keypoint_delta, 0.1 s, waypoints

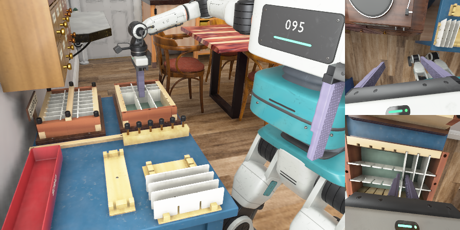R -132 459 1067, 0 100 0, -28 0 96, 18. L 246 234 270, 0 100 0, -49 0 87, 128. Base. Camera 1263, 0 47 88, 100 0 0

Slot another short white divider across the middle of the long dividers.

R500450481500500498500500498 L501500500 B500500500
